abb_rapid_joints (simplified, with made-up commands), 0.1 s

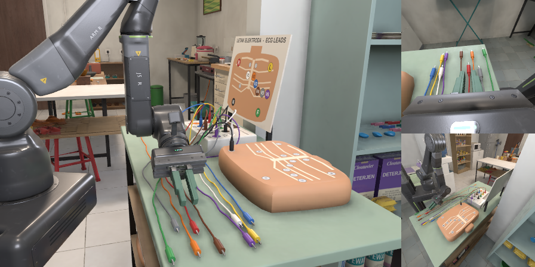R joints 58 54 125 -80 60 0, 51 -366 44, -80 -33 -50, -38 92 0, 14. Torso joints 445. Camera -551 -449 342, 96 9 -26, 10 -100 0
MoveAbsJ [57.9,54.4,125.3,-80.2,60.0,-0.3], v10, fine, tool0;
g_MoveTo 13.5;
Set_torso [444.9];

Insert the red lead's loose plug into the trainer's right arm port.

MoveAbsJ [60.9,55.0,125.3,-83.3,59.9,0.4], v150, fine, tool0;
